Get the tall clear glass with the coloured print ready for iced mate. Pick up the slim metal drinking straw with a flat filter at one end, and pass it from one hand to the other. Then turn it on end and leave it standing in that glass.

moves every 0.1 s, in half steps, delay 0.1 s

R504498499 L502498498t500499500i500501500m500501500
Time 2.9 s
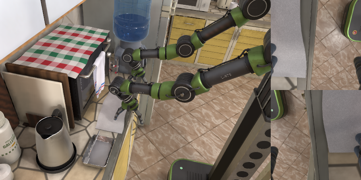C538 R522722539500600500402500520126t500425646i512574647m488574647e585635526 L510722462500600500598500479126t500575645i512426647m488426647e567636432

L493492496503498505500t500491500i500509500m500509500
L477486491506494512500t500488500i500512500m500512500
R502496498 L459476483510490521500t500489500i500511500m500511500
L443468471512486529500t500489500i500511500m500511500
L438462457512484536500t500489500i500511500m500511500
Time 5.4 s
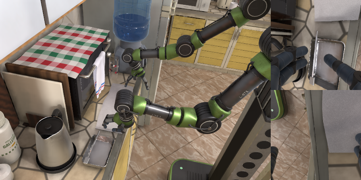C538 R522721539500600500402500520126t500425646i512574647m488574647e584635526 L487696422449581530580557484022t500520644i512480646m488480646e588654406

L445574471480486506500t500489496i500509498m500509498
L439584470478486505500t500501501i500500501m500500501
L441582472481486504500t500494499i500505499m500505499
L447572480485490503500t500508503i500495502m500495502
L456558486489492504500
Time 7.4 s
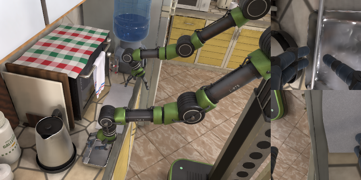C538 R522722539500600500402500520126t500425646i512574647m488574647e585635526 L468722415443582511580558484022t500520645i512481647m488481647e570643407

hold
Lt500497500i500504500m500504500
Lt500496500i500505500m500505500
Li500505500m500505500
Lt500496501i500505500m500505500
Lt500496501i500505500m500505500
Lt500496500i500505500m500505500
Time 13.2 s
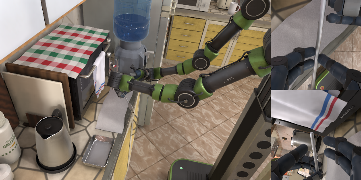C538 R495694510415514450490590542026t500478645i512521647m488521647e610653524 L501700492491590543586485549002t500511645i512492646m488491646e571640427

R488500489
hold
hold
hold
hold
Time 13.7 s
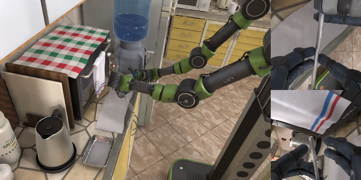C538 R493694508414514450490590542026t500478645i512521647m488521647e607651524 L501700492491590543586485549002t500511645i512492646m488491646e571640427

hold
R504496499
R505494497
hold
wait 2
R502496498502500502500
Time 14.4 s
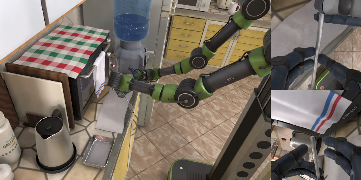C538 R493693508414514450490590542026t500478645i512521647m488521647e608652524 L501700492491590543586485549002t500511645i512492646m488491646e571640427

R502494498505498503500t500504500i500496500m500496500
Ri500495500m500495500
R502494498t500505500i500495500m500495500
Rt500505500i500495500m500495500
Rt500505500i500495500m500495500
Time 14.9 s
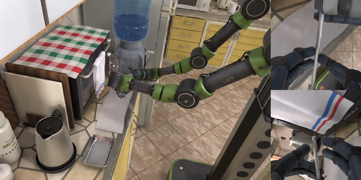C538 R493693508415514450489589544017t500482645i512516647m488516647e608652524 L501700492491590543586485549002t500511645i512492646m488491646e571640427

Rt500505500i500495500m500495500
Rt500505500i500495500m500495500
Rt500505500i500495500m500495500
Rt500505500i500495500m500495500
Rt500501500i500499500m500499500
Rt500505497i500496498m500496498
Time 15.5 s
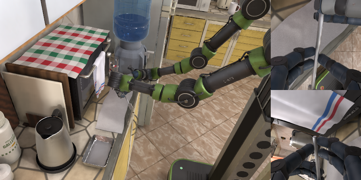C538 R493693508415514450489589544004t500489646i512510647m488510647e608652524 L501700492491590543586485549002t500511645i512492646m488491646e571640427

Rt500510495i500492496m500492496
Rt500514493i500489495m500489495
hold
hold
Lt500496499i500503499m500504499
Lt500499500i500501500m500501500
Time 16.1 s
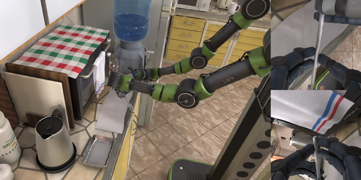C538 R493693508415514450489589544002t500490645i512509646m488509646e608652524 L501700492491590543586485549002t500511645i512492646m488491646e571640427

Lt500502500i500498500m500498500
Lt500503500i500497500m500497500
Lt500504500i500496500m500496500
Lt500508500i500491500m500492500
Lt500509500i500489500m500489500
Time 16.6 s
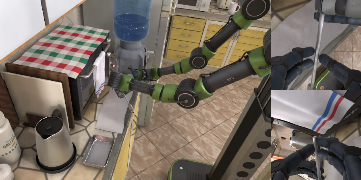C538 R493693508415514450489589544002t500490645i512509646m488509646e608652524 L501700492491590543586485549010t500515645i512488646m488488647e571640427

Lt500508500
Li500494500
hold
L503490495t500506500i500493500m500494500
L505474487
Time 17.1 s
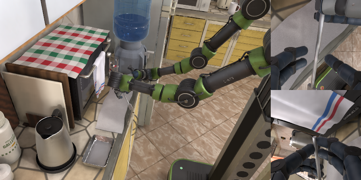C538 R493693508415514450489589544002t500490645i512509646m488509646e608652524 L501700492491590543586485549029t500524645i512478646m488477647e571640427

L507452477
L509434467
R502496498503504503500 L509422461
R502496498509510504500 L511418459
R504494501519516506500 L510422463
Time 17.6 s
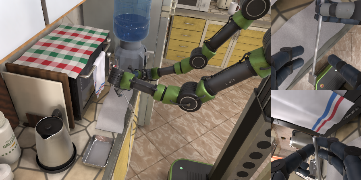C538 R493693508414514451489589545002t500490645i512509646m488509646e609652524 L502689487491590543586485550040t500529645i512472646m488472647e574644424

R507492506527522508500 L509432467
R508488512530528511500 L508450475
R507486516532530511500 L505470487
R506480520532530511500
R505476522534530512500
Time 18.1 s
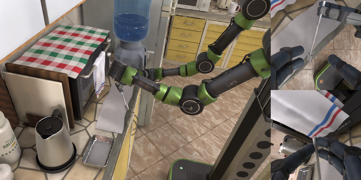C538 R493691510406516469493577563002t500490645i512509646m488509646e621658520 L503678481491590543586485549040t500529645i512472646m488472647e575645422

R507472524534530512500
R512470529534530512500
R517466535534530512500 L502498498
R524464538532530511500
R531460544532530511500
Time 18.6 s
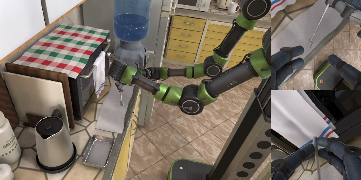C538 R494686516401514492502561579002t500490645i512509646m488509646e630660517 L503678481491590543586485549040t500529645i512472646m488472647e574644422

R536458551532530511500
R536456559534530512500t500512495i500489495m500489495
R535452563534530512500
R530448568535530510500
R525444571535530510500
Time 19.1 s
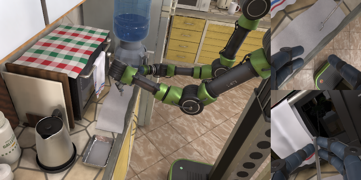C538 R502677529402504518518539590002t500490645i512509646m488509646e643662514 L503678481491590543586485549040t500529645i512472646m488472647e574644422

R516440573535530510500
R508438576534530512500
R499432576534530512500
R491428578534530512500
R485422577535530510500
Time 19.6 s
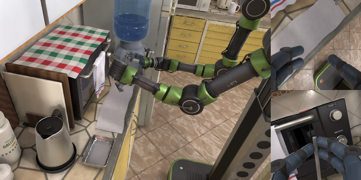C538 R504664546408490538536517592002t500490645i512509646m488509646e643662515 L503678481491590543586485549040t500529645i512472646m488472647e574644422

R479418577535530510500
R478418571531528509500
R479426559526524510500
R484444542519518506500
R493466523511510505500
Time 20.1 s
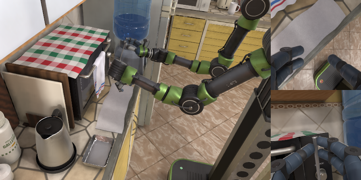C538 R500649560417476550552501586002t500490645i512509646m488509646e637661517 L503678481491590543586485549040t500529645i512472646m488472647e574644422

hold
hold
hold
hold
hold
hold
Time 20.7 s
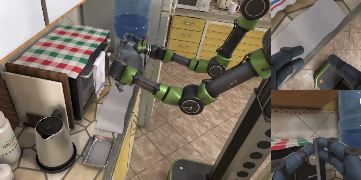C538 R499645563420472552555498583002t500490645i512509646m488509646e635661518 L503678481491590543586485549040t500529645i512472646m488472647e574644422

R502500498
R501500496 L500500498
hold
hold
R502498498
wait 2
R492498508
R480500516
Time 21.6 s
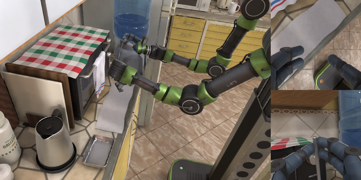C538 R499645563420472552555498583002t500490645i512509646m488509646e635661518 L503678481491590543586485549040t500529645i512472646m488472647e574644422

R468504522
R466514525 L502498498
R468540522498500498500
R475564519497500495500
R481582512497500493500
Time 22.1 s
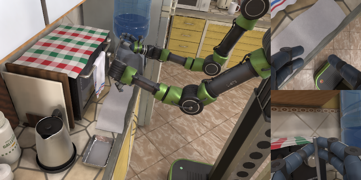C538 R493648567420472553555498583002t500490645i512509646m488509646e628660521 L503678481491590543586485549040t500529645i512472646m488472647e574644422

R488590510497500493500
R490590506497498493500
R490592506
R490590506497498493500
R490588506
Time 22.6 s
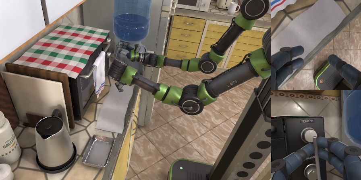C538 R489668570418476552554497584002t500490645i512509646m488509646e621657524 L503678481491590543586485549040t500529645i512472646m488472647e574644422

R493578505
R495564503498500498500
R498548502498500498500
R500538502
R500528500498500498500
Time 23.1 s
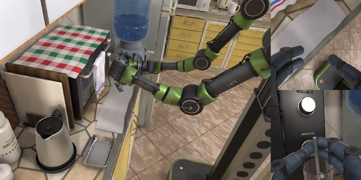C538 R487682571417479552554497584002t500490645i512509646m488509646e615655527 L503678481491590543586485549040t500529645i512472646m488472647e574644422

R500522500
R500512500
hold
R502502498500500498500
hold
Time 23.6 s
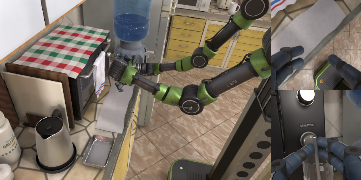C538 R487687571417480552554497584002t500490645i512509646m488509646e611653528 L503678481491590543586485549040t500529645i512472646m488472647e574644422

hold
hold
R502504498
R502506498t500509497i500492497m500491497
Rt500503499i500497499m500497499
Rt500499500i500501500m500501500
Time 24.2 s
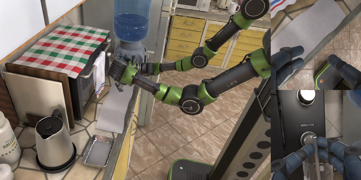C538 R487687571417480552554496584002t500490645i512509646m488509646e611653528 L503678481491590543586485549040t500529645i512472646m488472647e574644422

Rt500498500i500502500m500502500
Rt500497500i500503500m500503500
Rt500496500i500505500m500504500
Rt500490500i500511500m500511500
Rt500491500
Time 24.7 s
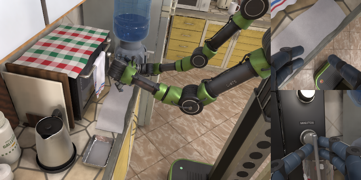C538 R486688571417480552554496584009t500487645i512512647m488512647e611653528 L503678481491590543586485549040t500529645i512472646m488472647e574644422

Rt500493500
hold
R505498497
R519496488t500499500
R540492476
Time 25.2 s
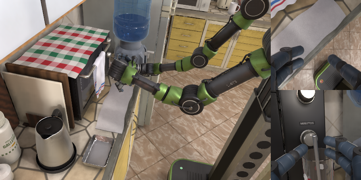C538 R487688571417480552554496584027t500477645i512522647m488522647e611653528 L503678481491590543586485549040t500529645i512472646m488472647e574644422

R566486460
R583482449
R595480443
R595480443
R583482449
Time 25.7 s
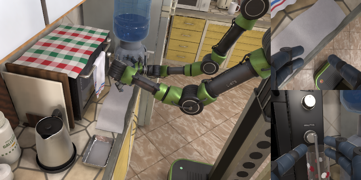C538 R499686563417481552554496584028t500477645i512522647m488522647e629660521 L503678481491590543586485549040t500529645i512472646m488472647e574644422

R567486458
R543490475
hold
hold
hold
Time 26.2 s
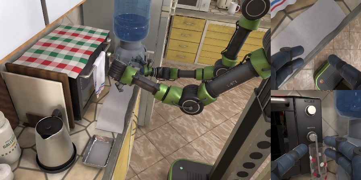C538 R512683555417481552554496584028t500477645i512522647m488522647e644662514 L503678481491590543586485549040t500529645i512472646m488472647e574644422

hold
R502498498
hold
hold
hold
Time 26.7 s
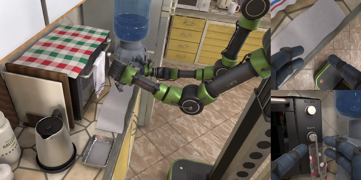C538 R512683555417480552554496584028t500477645i512522647m488522647e644662514 L503678481491590543586485549040t500529645i512472646m488472647e574644422

hold
hold
hold
hold
hold
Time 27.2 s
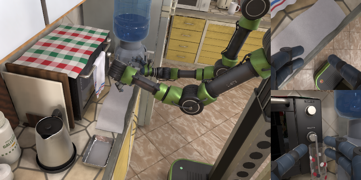C538 R512683555417480552554496584028t500477645i512522647m488522647e644662514 L503678481491590543586485549040t500529645i512472646m488472647e574644422

done
